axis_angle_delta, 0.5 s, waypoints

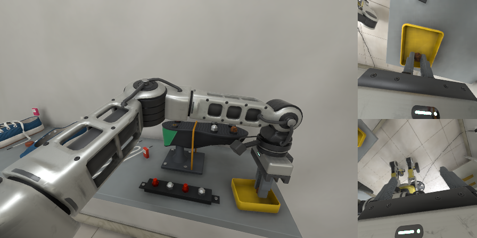R 302 -268 343, 0 0 -100, 0 -100 0, 110. L 493 62 36, 0 0 -100, 88 47 0, 16. Base. Head 36 21. Camera 115 55 355, 75 55 -36, 59 -81 0

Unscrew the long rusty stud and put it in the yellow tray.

left position: 0.0 0.0 -1.3; rotation: 0.04 -0.67 -0.74 0.1; gripper: 2.7
base: 0.0 0.0 0.0
